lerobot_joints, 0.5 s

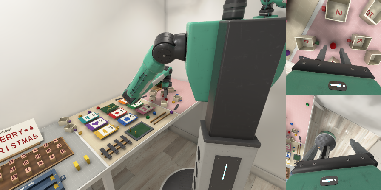R joints 129 58 -108 112 -66 98 -128, 492 -304 1244, 0 0 -100, 0 -100 0, 110. L joints 20 35 -31 107 40 -105 120, 507 270 817, 0 1 -100, 100 -9 0, 44. Torso joints 699. Base. Camera -631 201 1366, 88 20 -43, 20 -98 -6
{"right_j1.pos": 129.1, "right_j2.pos": 58.4, "right_j3.pos": -107.6, "right_j4.pos": 112.0, "right_j5.pos": -65.6, "right_j6.pos": 97.6, "right_j7.pos": -127.9, "right_grip.pos": 100, "left_j1.pos": 20.2, "left_j2.pos": 34.5, "left_j3.pos": -30.6, "left_j4.pos": 106.6, "left_j5.pos": 40.4, "left_j6.pos": -104.6, "left_j7.pos": 120.4, "left_grip.pos": 40, "t1.pos": 699.1, "forward.pos": 0.0, "left.pos": 0.0, "turn_left.pos": 0.0}

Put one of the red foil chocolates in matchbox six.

{"right_j1.pos": 129.1, "right_j2.pos": 58.4, "right_j3.pos": -107.6, "right_j4.pos": 111.9, "right_j5.pos": -65.5, "right_j6.pos": 97.6, "right_j7.pos": -127.9, "right_grip.pos": 100, "left_j1.pos": 19.0, "left_j2.pos": 34.4, "left_j3.pos": -32.4, "left_j4.pos": 103.9, "left_j5.pos": 39.0, "left_j6.pos": -100.4, "left_j7.pos": 119.9, "left_grip.pos": 40, "t1.pos": 698.6, "forward.pos": -0.2, "left.pos": 0.0, "turn_left.pos": 0.0}
